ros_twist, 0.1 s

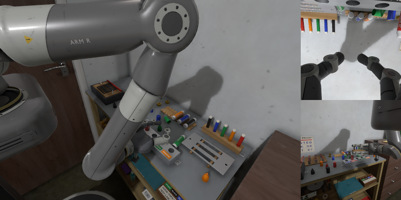R 490 -133 148, 98 4 -17, -4 100 0, 27, tips 0 -26 176, 30 125 157, 0 24 178, -30 125 157. Base. Camera 145 -430 584, 57 61 -55, 74 -67 2

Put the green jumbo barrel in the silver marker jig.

twist: {linear: {x: 0.051, y: -0.028, z: 0.030}, angular: {x: -0.03, y: 0.71, z: -0.06}}
gripper: {position: 0.028}
thumb: {thumb_x: 0.000, thumb_y: 0.000, thumb_z: 0.000}
index: {index_x: 0.000, index_y: 0.000, index_z: 0.000}
middle: {middle_x: 0.000, middle_y: 0.000, middle_z: 0.000}
ring: {ring_x: 0.000, ring_y: 0.000, ring_z: 0.000}
cmd_vel: {linear: {x: 0.000, y: 0.000}, angular: {z: 0.00}}
